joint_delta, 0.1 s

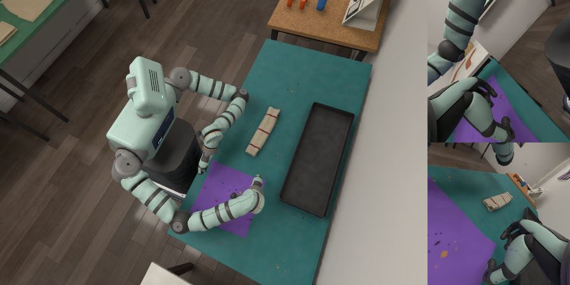R joints 78 36 -41 73 120 -95 -18, 598 -61 72, 0 0 -100, 0 100 0, 28, tips 13 11 91, 13 68 92, 5 37 62. L joints 75 33 -54 125 96 -88 35, 350 -58 71, 0 0 -100, 1 100 0, 28, tips 13 -11 91, 13 -67 92, 6 -36 62. Torso joints 156. Base. Camera 625 -319 1117, -25 34 -91, 91 41 -10

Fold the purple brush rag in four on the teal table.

R501499498501498500503501t500500500i500500500m500501500 L498503502504500501500499t499499500i500500500m500500499 B512459504
